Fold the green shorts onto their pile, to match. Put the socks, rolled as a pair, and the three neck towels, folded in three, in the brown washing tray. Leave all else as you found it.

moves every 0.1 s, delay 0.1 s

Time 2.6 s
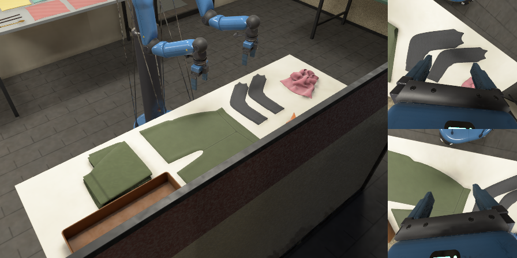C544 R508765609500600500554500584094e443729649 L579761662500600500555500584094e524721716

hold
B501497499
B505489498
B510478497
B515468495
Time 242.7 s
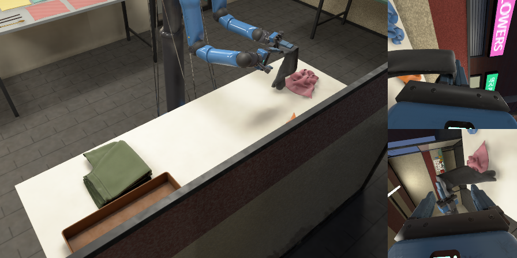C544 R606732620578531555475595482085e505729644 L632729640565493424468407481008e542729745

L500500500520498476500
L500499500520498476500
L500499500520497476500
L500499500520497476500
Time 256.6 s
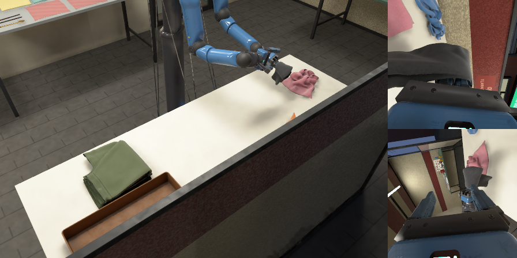C544 R606732620578531555475595482085e505729644 L632769642564522426481412457008e545729742

L500500500519507479500
L500500501519507478500
L500499501519506479500
L500500500517506480500
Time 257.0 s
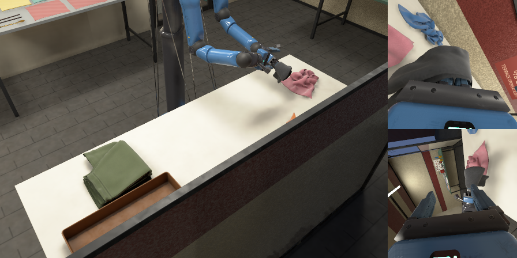C544 R606732620578531555475595482085e505729644 L632769642564522426451439438008e545729742

L500500500511504488500
hold
hold
L500499500500500500500
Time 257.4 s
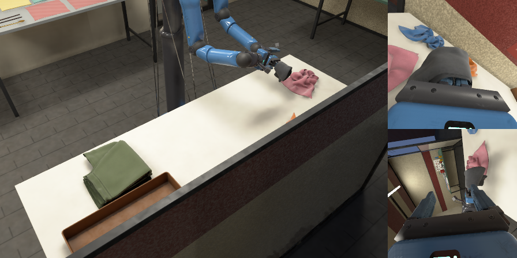C544 R606732620578531555475595482085e505729644 L632769642564522427437460433008e545729742

hold
hold
hold
hold
hold
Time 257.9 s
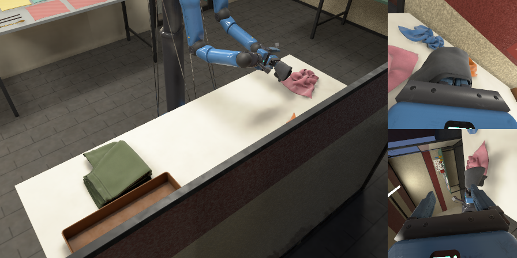C544 R606732620578531555475595482085e505729644 L632768642564522426437460433008e545729742

hold
hold
L499500500
hold
hold
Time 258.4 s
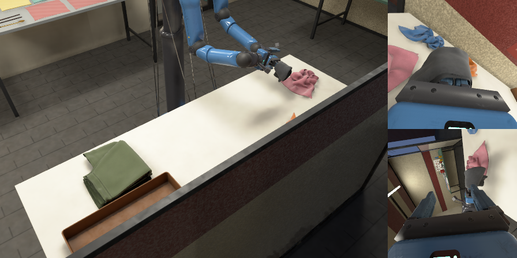C544 R606732620578531555475595482085e505729644 L632769642564522427437460433008e545729742

hold
hold
hold
hold
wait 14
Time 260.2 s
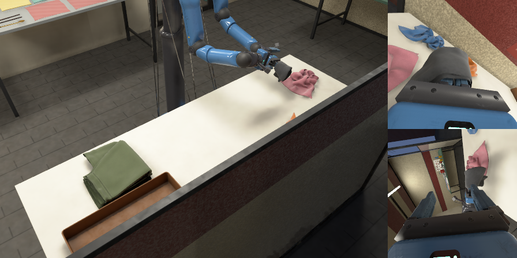C544 R606732620578531555475595482085e505729644 L632768642564522426437460433008e545729742

hold
hold
hold
hold
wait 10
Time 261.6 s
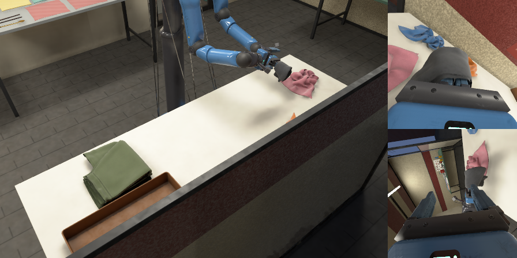C544 R606732620578531555475595482085e505729644 L632769642564522427437460433008e545729742

hold
hold
hold
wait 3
L500500500507502492500
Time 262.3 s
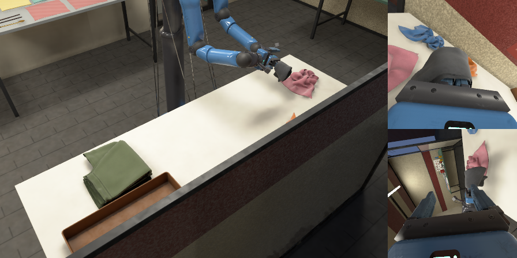C544 R606732620578531555475595482085e505729644 L632768642564522426437460433008e545729742

L500500500514505484500
L500500500516506482500
L500499500516505482500
L500499500516505482500
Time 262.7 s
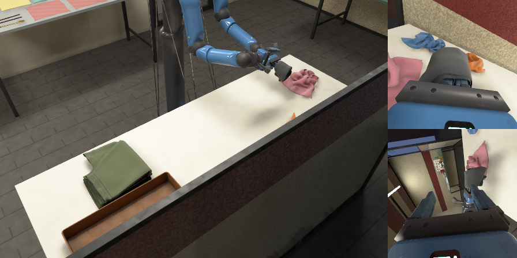C544 R606732620578531555475595482085e505729644 L632769642564522426428484433008e545729742

L500500500516506482500
L500500501516506481500
L500499500516506481500
L500500500516506482500
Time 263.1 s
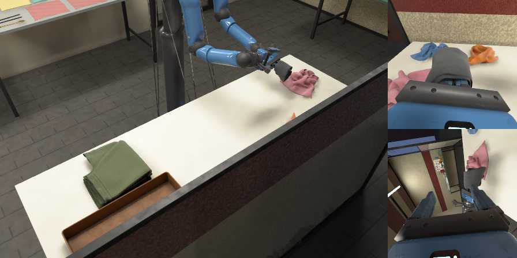C544 R606732620578531555475595482085e505729644 L632769642564522427423521439008e545729742

L500500500515505483500
L500500500509503489500
hold
hold
